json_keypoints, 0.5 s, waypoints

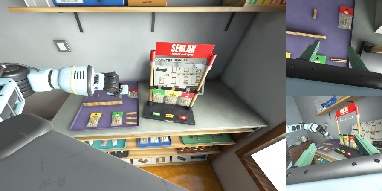R 362 -366 294, 40 90 18, 91 -40 -1, 101. L 528 331 142, 53 14 -84, 33 -94 5, 75. Base. Head 21 42. Camera 112 30 584, 69 26 -67, 35 -94 0
{"right": {"points": [313.8, -473.6, 271.4, 306.3, -341.3, 293.9, 417.0, -390.2, 293.2]}, "left": {"points": [465.1, 313.7, 242.9, 544.0, 286.3, 144.5, 512.4, 375.8, 140.1]}, "base": [0.0, 0.0, 0.000], "head": [0.362, 0.734]}

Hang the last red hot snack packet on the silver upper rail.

{"right": {"points": [314.3, -473.7, 271.5, 306.8, -341.4, 294.0, 417.4, -390.3, 293.4]}, "left": {"points": [474.9, 349.5, 244.8, 543.9, 319.2, 140.0, 510.9, 408.2, 135.7]}, "base": [0.1, -0.2, 0.000]}
